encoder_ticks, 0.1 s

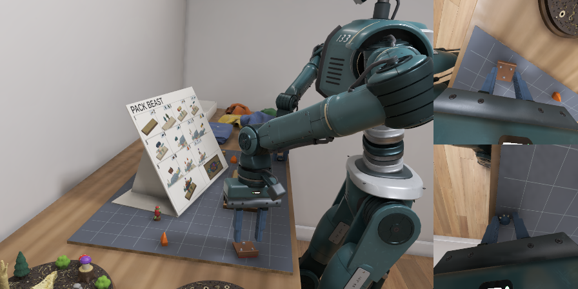R joints 77 85 -124 134 -128 59 -51, 228 -325 22, 1 0 -100, 93 37 1, 30. L joints 78 84 -111 125 -111 65 156, 300 356 53, 0 0 -100, 94 34 0, 35. Torso joints 459. Base. Camera 281 1112 461, 12 -95 -28, -99 -15 7
2924,3017,633,3577,591,2718,1464,30,2936,3001,789,3466,781,2783,3820,35,459,0,0,2048

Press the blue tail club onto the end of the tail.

2923,3018,633,3578,590,2718,1464,0,2936,3001,789,3466,781,2783,3820,35,459,0,0,2048
